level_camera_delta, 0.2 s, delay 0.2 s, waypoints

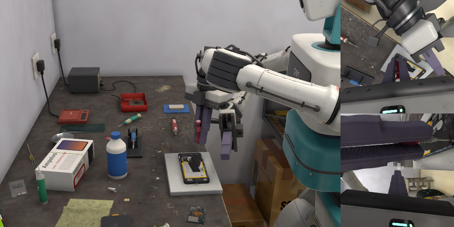R 163 560 978, -19 5 -98, 17 99 2, 0. L 100 574 1097, -9 99 -9, 73 0 -69, 11. Base. Camera 646, 0 41 91, 100 -1 0

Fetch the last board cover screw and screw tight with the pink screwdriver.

R500500500500500500501 L501502498500557499489 B500500500
